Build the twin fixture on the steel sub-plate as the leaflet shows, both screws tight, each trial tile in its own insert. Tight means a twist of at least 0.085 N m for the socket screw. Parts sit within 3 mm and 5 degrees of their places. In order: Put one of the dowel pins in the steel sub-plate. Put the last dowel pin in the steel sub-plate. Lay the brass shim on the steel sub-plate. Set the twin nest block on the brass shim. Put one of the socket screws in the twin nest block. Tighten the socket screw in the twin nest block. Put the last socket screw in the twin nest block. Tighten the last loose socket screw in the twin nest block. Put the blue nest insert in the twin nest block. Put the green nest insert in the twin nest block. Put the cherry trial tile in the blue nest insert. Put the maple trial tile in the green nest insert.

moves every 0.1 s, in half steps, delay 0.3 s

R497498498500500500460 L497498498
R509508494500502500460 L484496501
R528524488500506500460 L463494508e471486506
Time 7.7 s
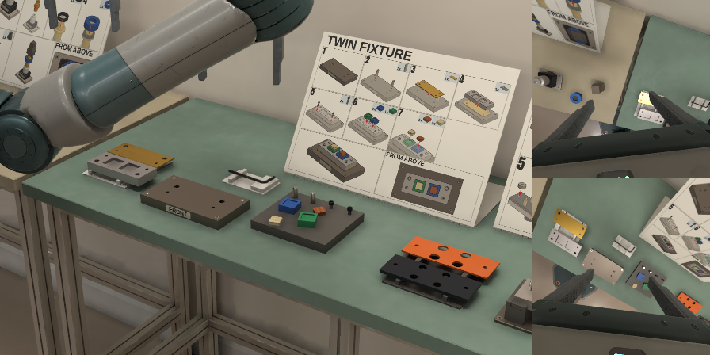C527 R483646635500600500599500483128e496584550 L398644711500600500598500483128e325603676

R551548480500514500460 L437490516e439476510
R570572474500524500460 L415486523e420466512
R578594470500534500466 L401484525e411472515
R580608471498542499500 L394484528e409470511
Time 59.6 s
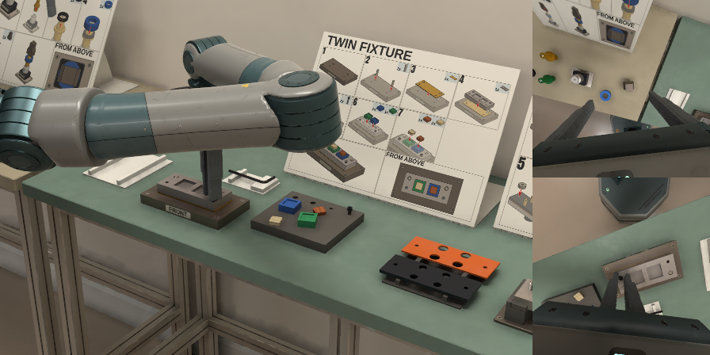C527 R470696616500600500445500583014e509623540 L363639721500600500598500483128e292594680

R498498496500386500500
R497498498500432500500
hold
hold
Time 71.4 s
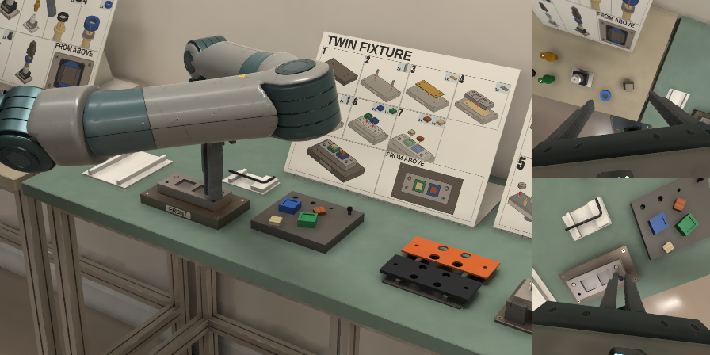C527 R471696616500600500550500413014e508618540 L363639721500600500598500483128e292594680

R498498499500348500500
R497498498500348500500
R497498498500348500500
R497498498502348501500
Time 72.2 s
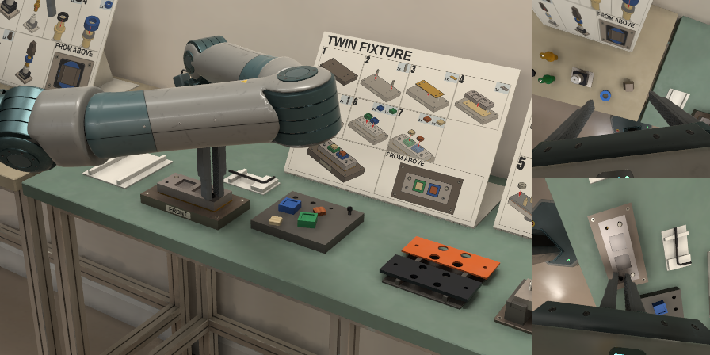C527 R470696616500600500579500561014e508621540 L363639721500600500598500483128e292594680

R498498499501348498500
R497498498500348500500
R497498498500348500500
R497498498500348500500
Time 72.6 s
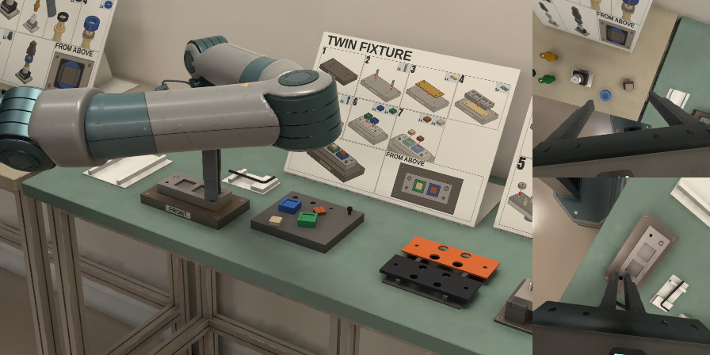C527 R471696616500600500505500600014e509622540 L363639721500600500598500483128e292594680

R498498499502348501500
R498496499502348501500
R498496499500350500500
R498496499500386500500
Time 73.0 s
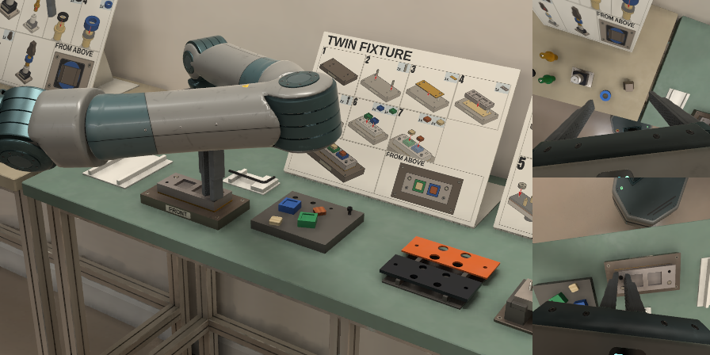C527 R470696616500600500428500570014e509623540 L363639721500600500598500483128e292594680

R498498499500432500500
hold
hold
hold
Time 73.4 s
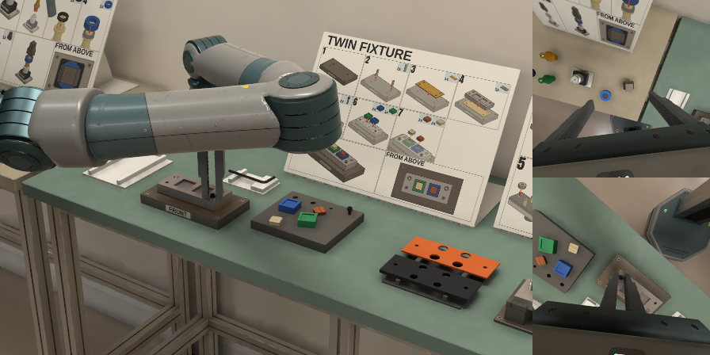C527 R470696616500600500400500502014e509623540 L363639721500600500598500483128e292594680

hold
R497498498500512500486
R497498498500530500500e502510504
R497498498500568500500
R498498499500606500500
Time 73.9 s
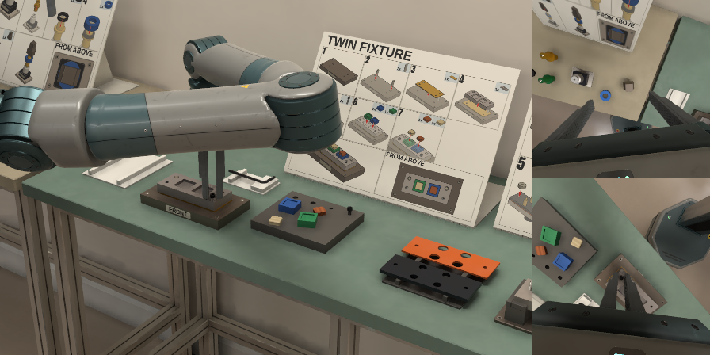C527 R471696616500600500400500494014e509623540 L363639721500600500598500483128e292594680

R498498499500634500500
R497498498498646499500
R497498498498650499500
R497498498498652499500
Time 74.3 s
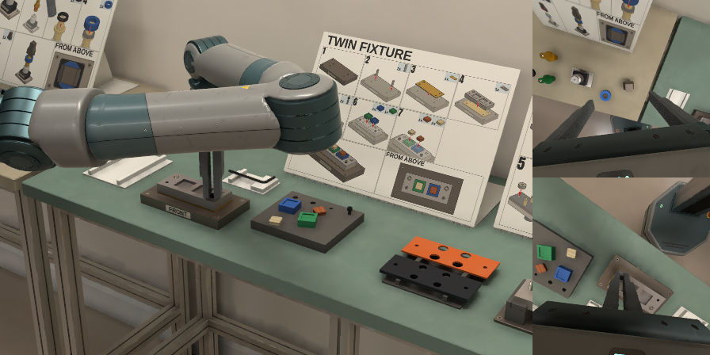C527 R471696616500600500403500525008e509623540 L363639721500600500598500483128e292594680

R497498498501652498500
R497498498501652498500e500506503
R496498499500652500500
R496498499500652500500
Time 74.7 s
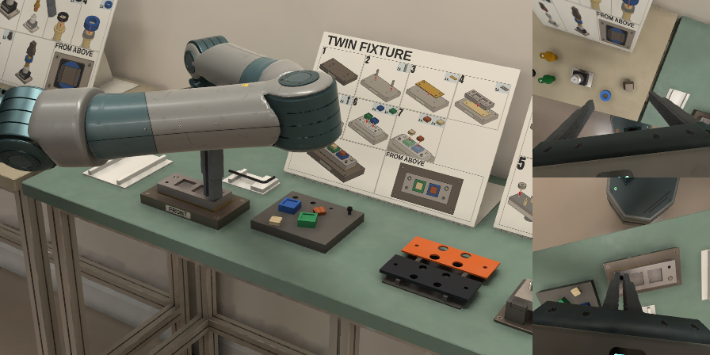C527 R471696615500600500453500588008e509622540 L363639721500600500598500483128e292594680

R497498500500652500500
R497498500500652500500
R497496500500652500500
R497496500500652500500
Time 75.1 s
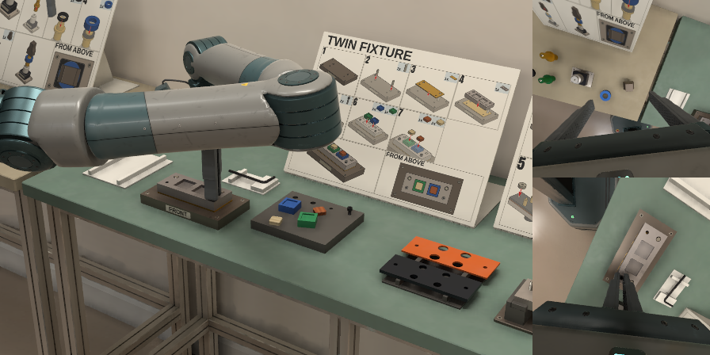C527 R471696615500600500535500594008e508622540 L363639721500600500598500483128e292594680

R497496500500652500500
R497496500500652500500
R499496502501654498500
R499496502501654498500
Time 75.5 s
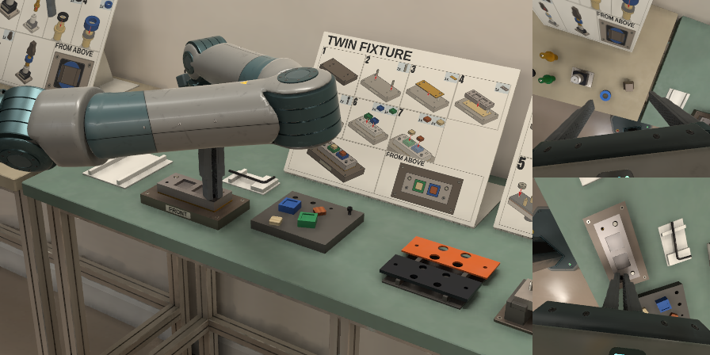C527 R471696615500600500594500535008e508621540 L363639721500600500598500483128e292594680

R499496502501652498500
R499496502501652498500e500500503
R499496502501652498500
R500496500501652498500
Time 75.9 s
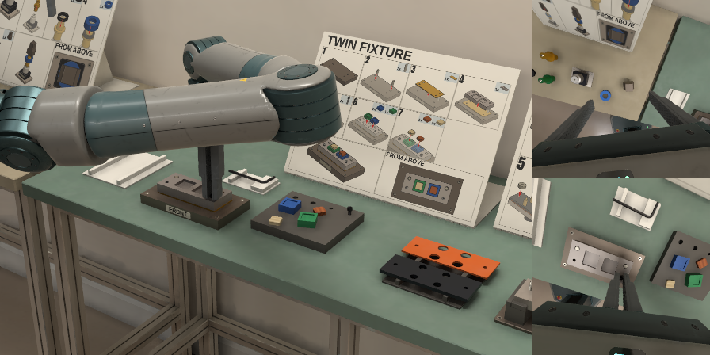C527 R470696615500600499588500452008e508620540 L363639721500600500598500483128e292594680

R500496500501652498500
R500496500501652498500e500496500
R500496500501650498500
R500496500501614498500
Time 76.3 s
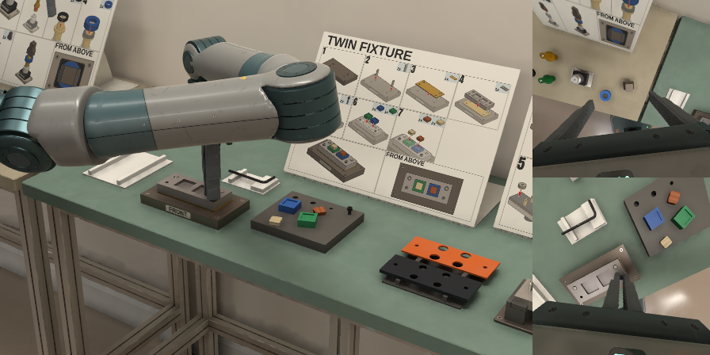C527 R470696615500600499522499402008e508619540 L363639721500600500598500483128e292594680

R500496500501568498500
hold
hold
hold
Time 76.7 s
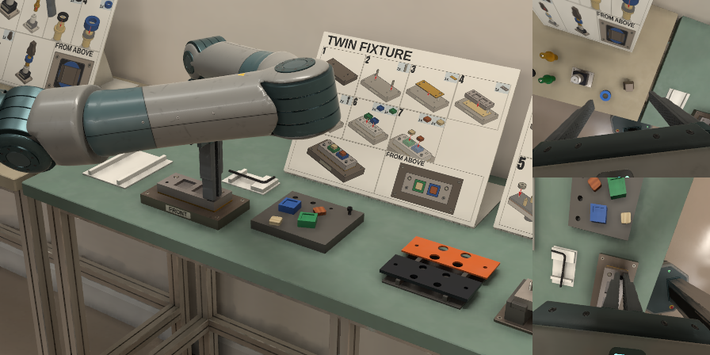C527 R470696615500600500444500417008e508617540 L363639721500600500598500483128e292594680

hold
R498496499501488498514
R498496499501470498506
R498496499500430500500
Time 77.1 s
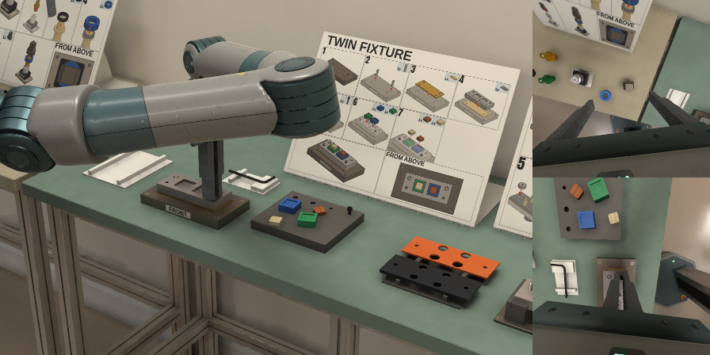C527 R470696616500600500434500425008e508617540 L363639721500600500598500483128e292594680

R500498497500392500500
R500498497500364500500
R500498497500352500500
R498498499500348500500
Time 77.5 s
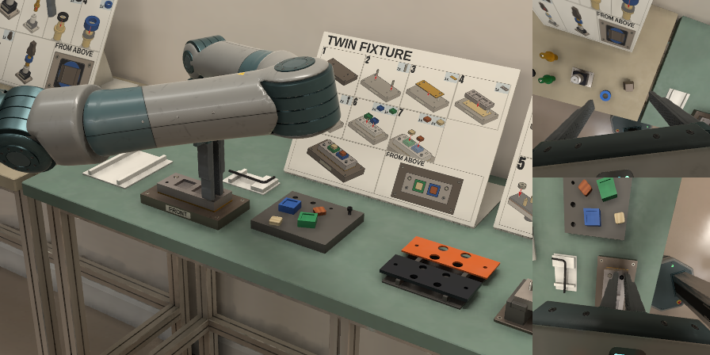C527 R470696616500600500446500416014e508617540 L363639721500600500598500483128e292594680

R497498498500348500500e505520503
R498498499500348500500
R497498498500348500500
R498498499500346500500
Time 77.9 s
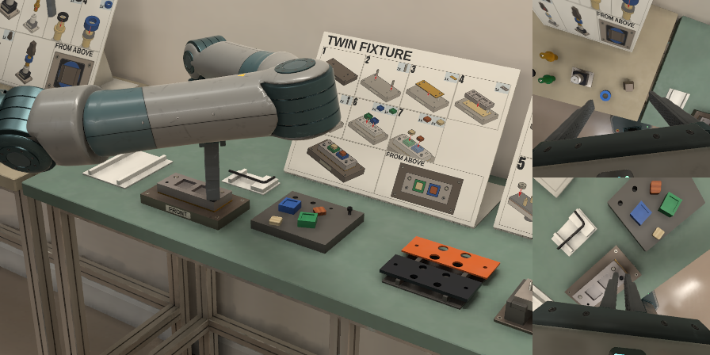C527 R471696616500600500521500402014e508618540 L363639721500600500598500483128e292594680

R497498498500346500500
R498498499500346500500
R498498499500346500500
R500498497500348500500
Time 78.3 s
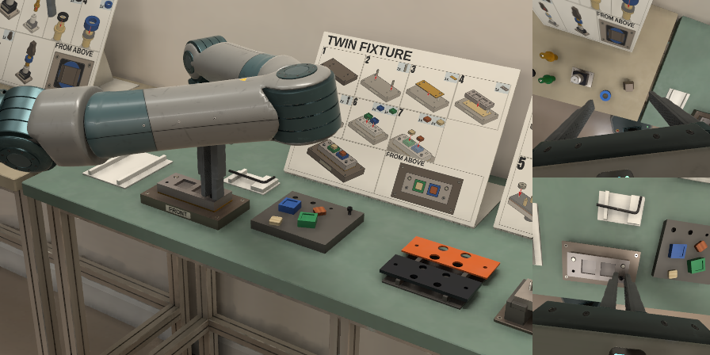C527 R470696616500600500588500452014e508620540 L363639721500600500598500483128e292594680

R500498497500348500500
R497498498502348501500e502514501
R497496498502346501500
R497498498502346501500
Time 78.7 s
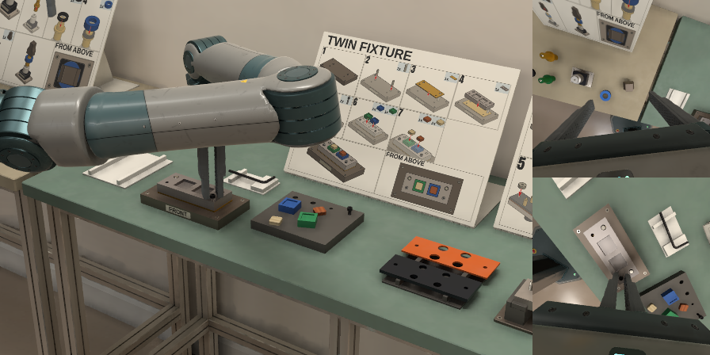C527 R470696616500600500594500535014e508621540 L363639721500600500598500483128e292594680

R498496499501346498500
R498498499501346498500
R498498499500346500500
R498498499500348500500
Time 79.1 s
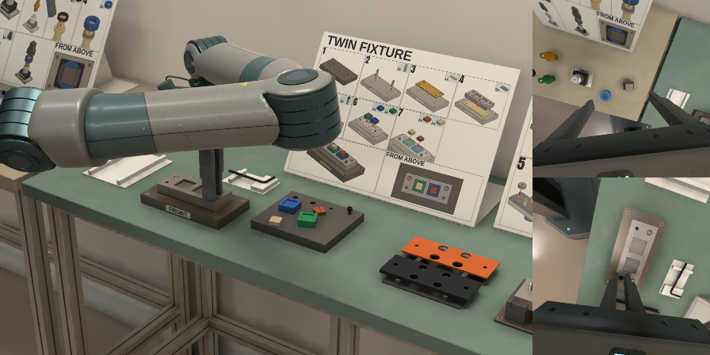C527 R470696615499600500535500594014e508622540 L363639721500600500598500483128e292594680

R498498499500348500500
R500498497500348500500
R500498497500346500500
R498498499500346500500
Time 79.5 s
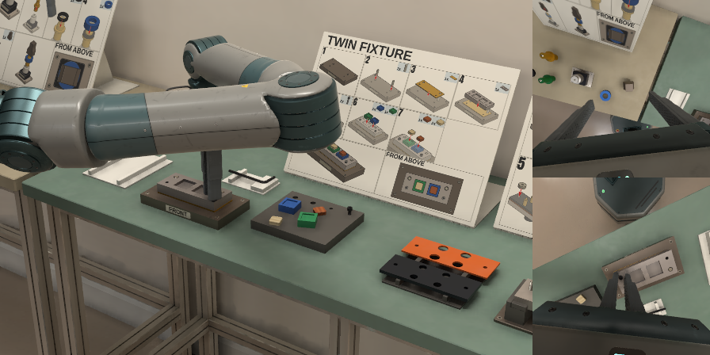C527 R470696616500600500451500587014e509623540 L363639721500600500598500483128e292594680

R497498498502354501500
R497498498502394501500
hold
R498496499500476500500
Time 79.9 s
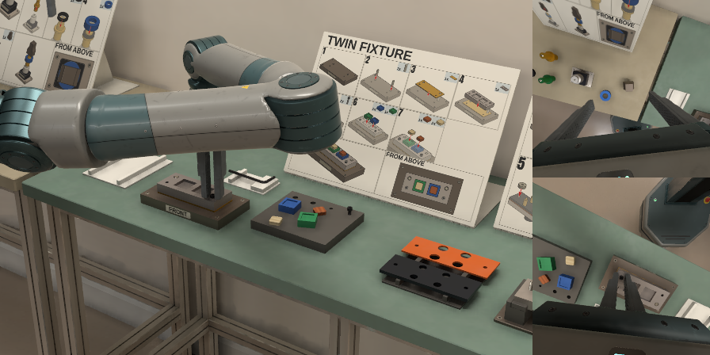C527 R471696616500600500402500520014e509623540 L363639721500600500598500483128e292594680

hold
hold
hold
hold
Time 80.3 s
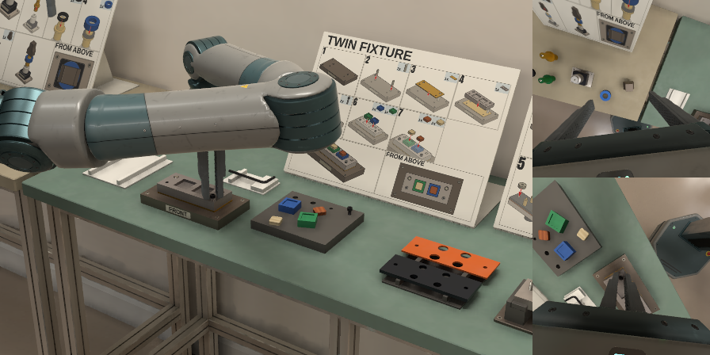C527 R470696615500600500403500475014e509623540 L363639721500600500598500483128e292594680

R497498498500512500486
R497498498500530500500
R498498499500570500500e502510504
R498498499500606500500
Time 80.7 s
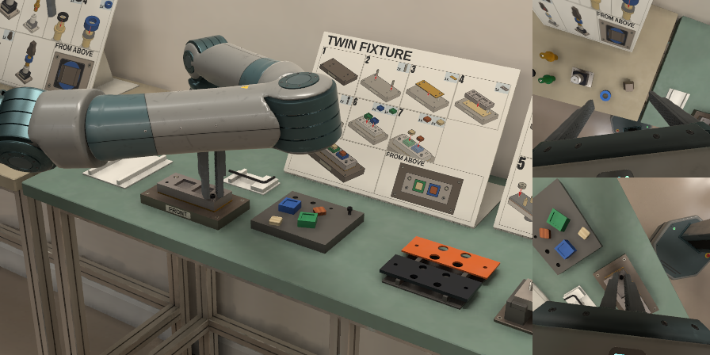C527 R470696616500600500404500474012e509623540 L363639721500600500598500483128e292594680

R498498499500634500500
R498498499498646499500
R498498499498650499500
R497498498498652499500
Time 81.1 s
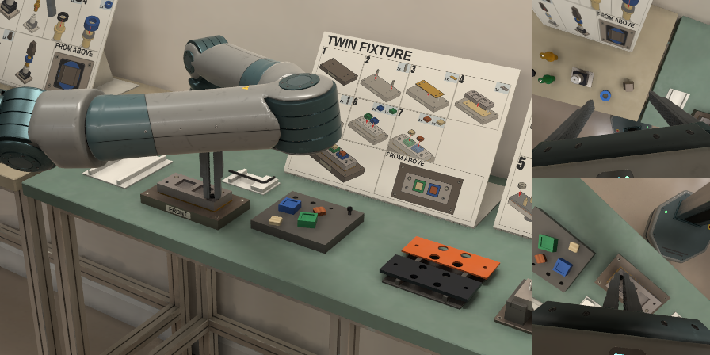C527 R470696616500600500401500514008e509623540 L363639721500600500598500483128e292594680

R497498498501652498500
R497498498501652498500
R497498498500652500500
R496498499500652500500
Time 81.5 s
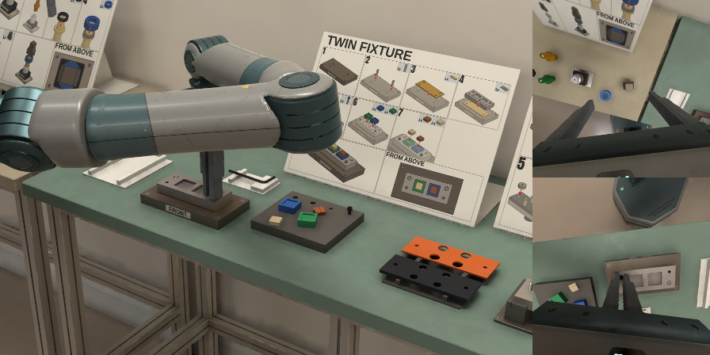C527 R471696615499600500444500583008e509623540 L363639721500600500598500483128e292594680

R496498499500654500500e501508508
R497498500500652500500
R497498500500652500500
R497498500500652500500
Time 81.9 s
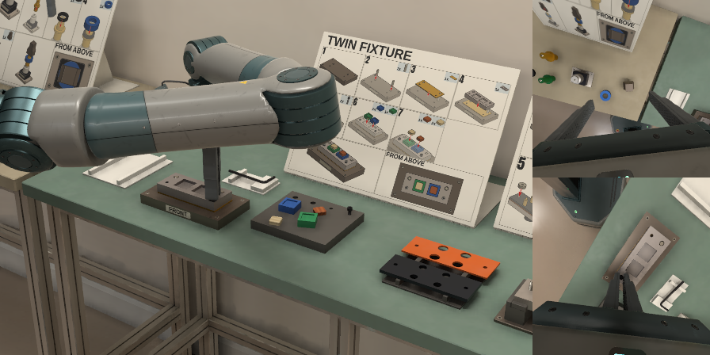C527 R471696615500600500526500597008e508621539 L363639721500600500598500483128e292594680

R497498500500652500500
R497498500500654500500
R497498500500654500500e501502506
R499498502500654500500
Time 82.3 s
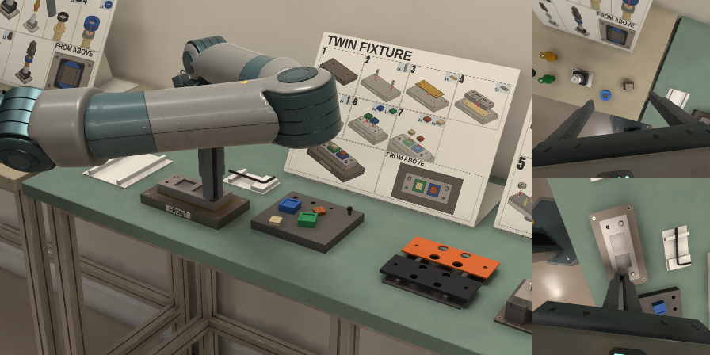C527 R471696615500600500590500544008e508621540 L363639721500600500598500483128e292594680

R498498499500652500500
R497498498501652498500
R497498498501652498500e501498498
R497498498500646500500
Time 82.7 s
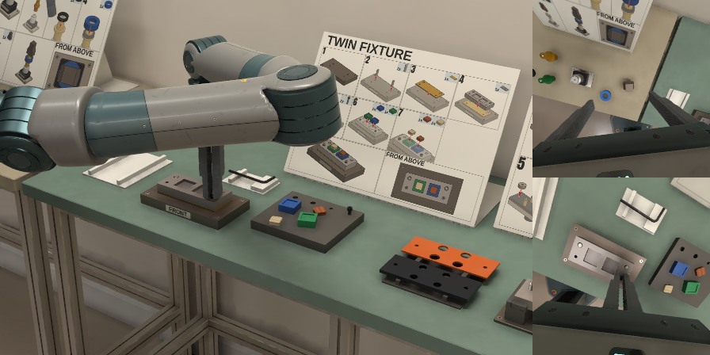C527 R471696616500600500592500461008e508620540 L363639721500600500598500483128e292594680

R497498498500606500500
R497498500500562500500
hold
hold
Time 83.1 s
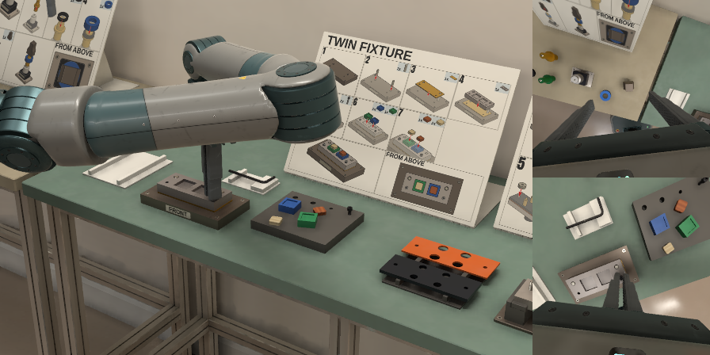C527 R471696615500600500534500406008e508619540 L363639721500600500598500483128e292594680

hold
hold
R498498499500546500500
R498498499500586500500
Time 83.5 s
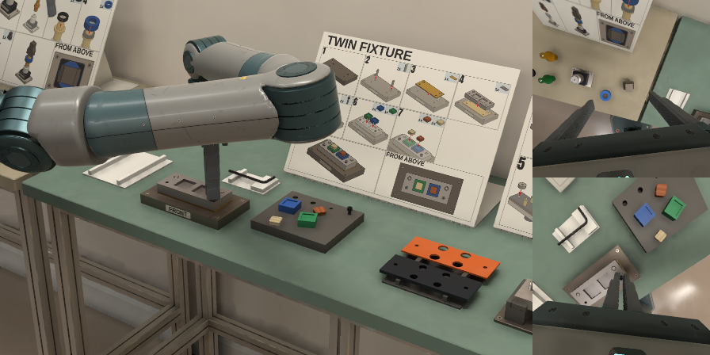C527 R471696615500600499517499401008e508619540 L363639721500600500598500483128e292594680

R498498499501586498500
R497498500501556498500
hold
hold
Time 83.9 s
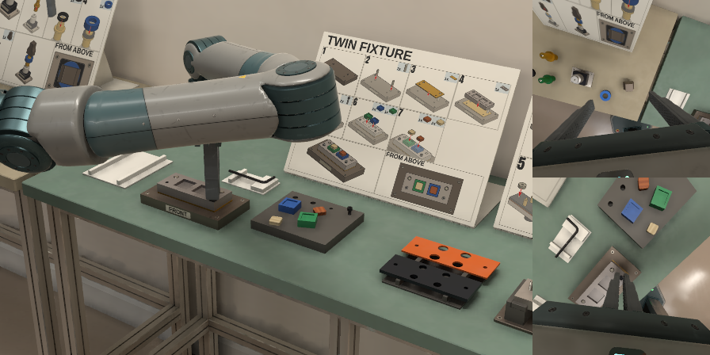C527 R471696615500600499490499400008e508619540 L363639721500600500598500483128e292594680

hold
hold
R497498500502498501514
R497498500502498501509
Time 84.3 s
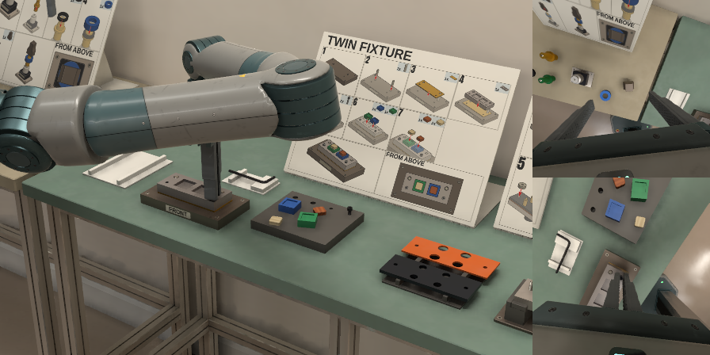C527 R471696615500600500473500404008e508618540 L363639721500600500598500483128e292594680

hold
hold
hold
hold
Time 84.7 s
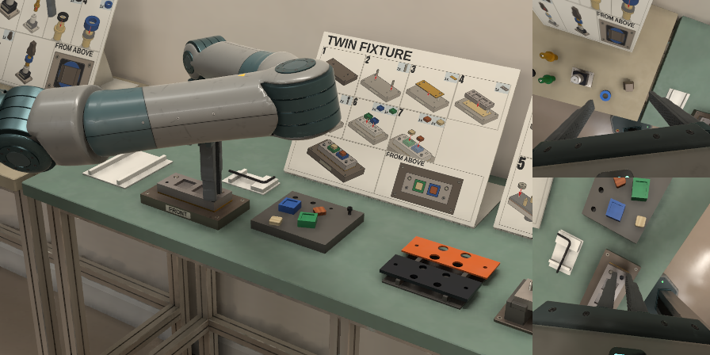C527 R470696616500600500474500404017e508618540 L363639721500600500598500483128e292594680

R507478497500490500500
R518464496500476500500
R542460493500448500500
R564468489500422500505e484470464
R581478489500402500500
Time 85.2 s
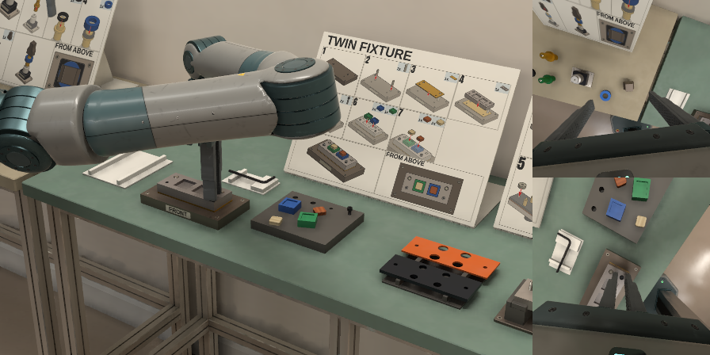C527 R471696616500600500475500403017e508617540 L363639721500600500598500483128e292594680

R589486489500394500500
R593490490501390498500
R594494488501390498500
R595494487501388498500
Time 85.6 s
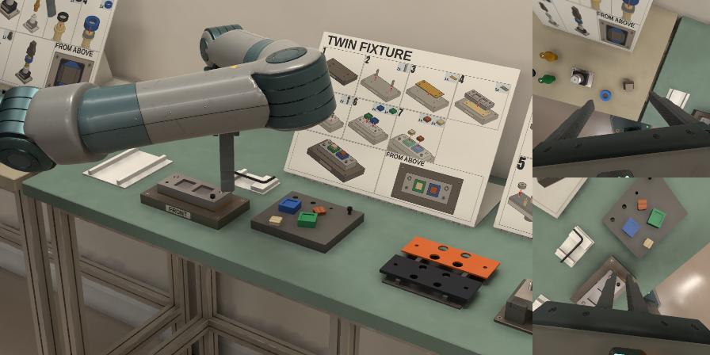C527 R479690615499600500511500401022e505612534 L363639721500600500598500483128e292594680

R598496486501388498500
R600498487501386498500
R602502487500386497500
R605504486500386497500
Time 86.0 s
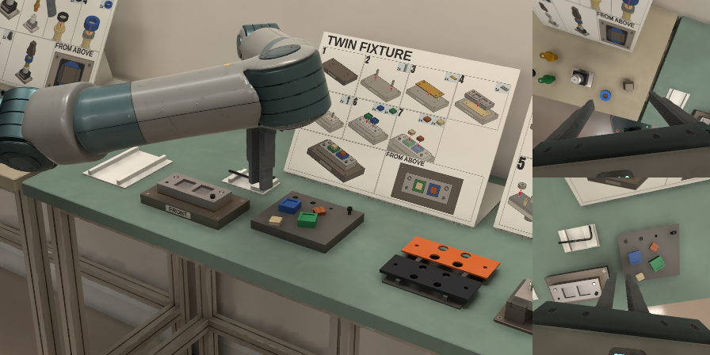C527 R495689613499600500566501425022e503609529 L363639721500600500598500483128e292594680

R605508486500388497500
R611512485501390498500
R608518486501400498500
R592526487501426498500
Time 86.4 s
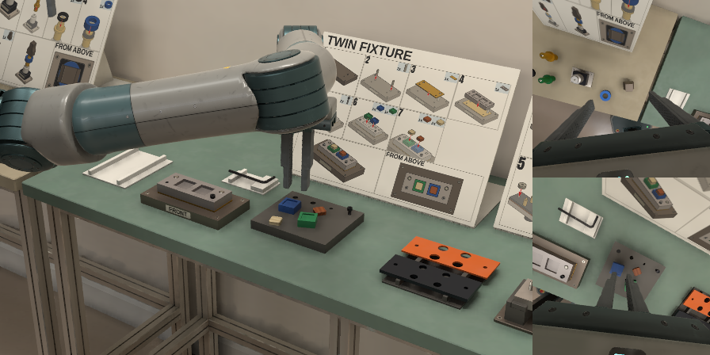C527 R512690612499600500598501479022e503611527 L363639721500600500598500483128e292594680

R567528491500454497500
R538522495
hold
hold
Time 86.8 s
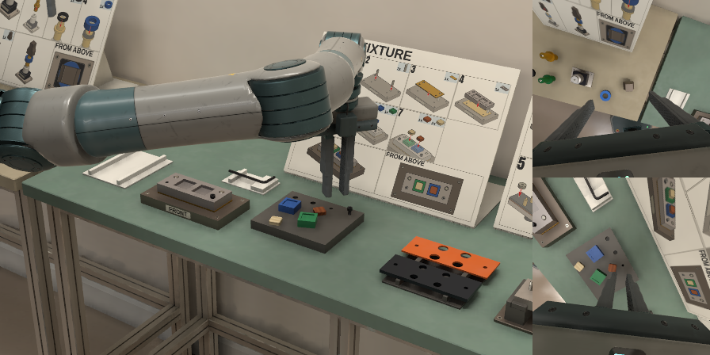C527 R529693610498600500594501534022e504614529 L363639721500600500598500483128e292594680

R500498497
R500496497501500498500
hold
hold
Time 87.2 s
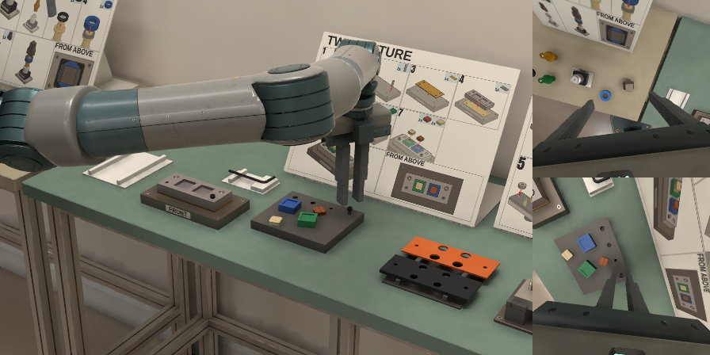C527 R534696609499600500590501543022e505616530 L363639721500600500598500483128e291594680

hold
R497498498
hold
hold
R497508498
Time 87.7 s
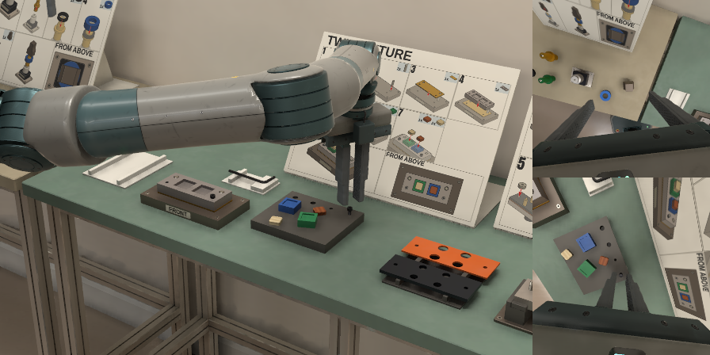C527 R534696609500600500590500543022e505616530 L363639721500600500598500483128e292594680

R497518498
R498524499
R498522499
R498514499
hold
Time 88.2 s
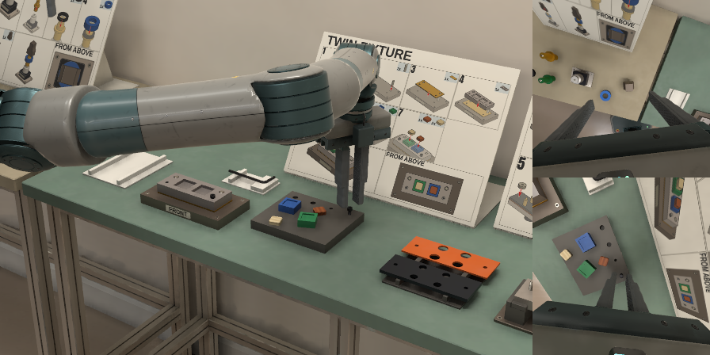C527 R534697609500600500590500543022e505616530 L363639721500600500598500483128e292594680

hold
hold
hold
R498498499500500500478
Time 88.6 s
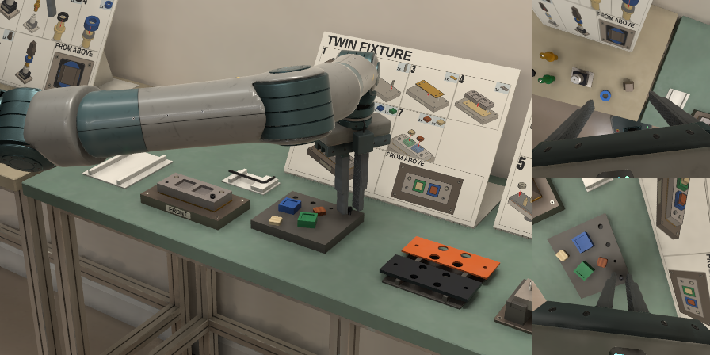C527 R534700609500600500590500543022e505616530 L363639721500600500598500483128e292594680

hold
hold
hold
hold
hold
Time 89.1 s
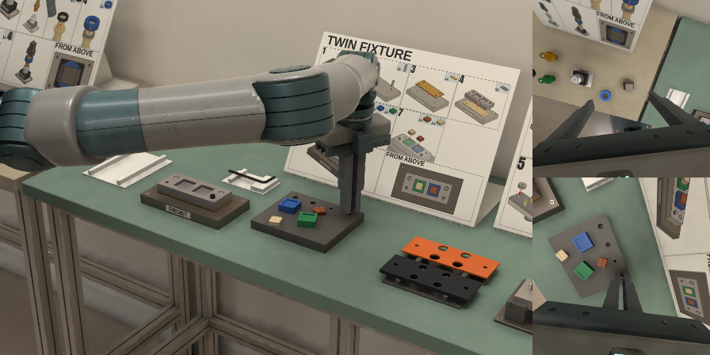C527 R534700609500600500590500543008e505616530 L363639721500600500598500483128e292594680

R497472500
R496444499
R493418500500496500500
R484410501500484500500e500500497
R456428510500448500500
R423450519500408500500
R397472525500378500500
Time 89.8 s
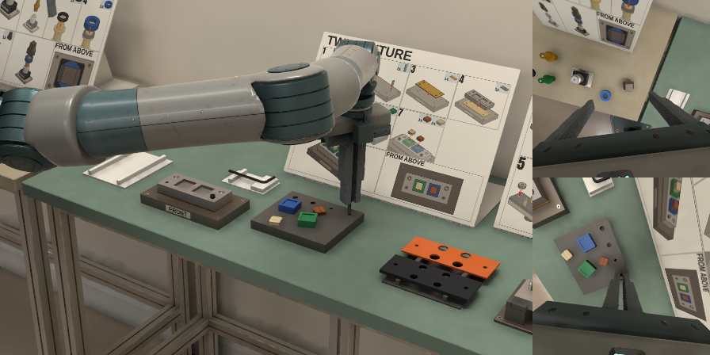C527 R534694609500600500590500543008e504615530 L363639721500600500598500483128e292594680

R384482528500364500500
R382488529500360503500
R379490529500358503500
R379494529500358503500
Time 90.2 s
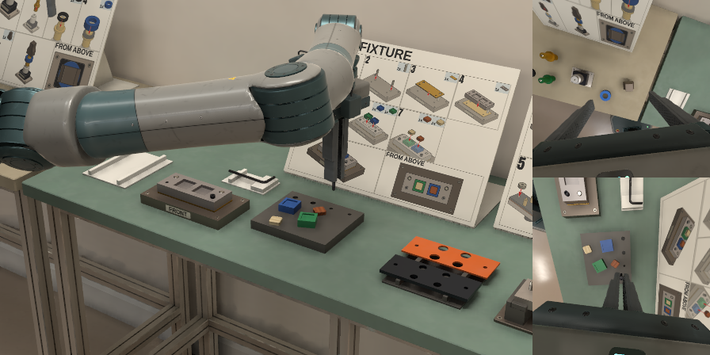C527 R524684612500600500565500576008e504615529 L363639721500600500598500483128e291594680

R378494531500358503500
R376496530499358502500
R373498530499358502500
R370500531499358502500
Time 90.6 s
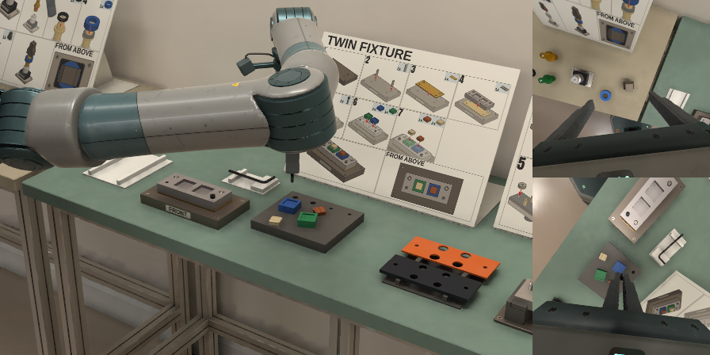C527 R505683617500600500492500600008e506619532 L363639721500600500598500483128e292594680

R369502532500358503500
R366504533500358503500
R364506533500360503500e506610651
R364510533500370500500e496594661
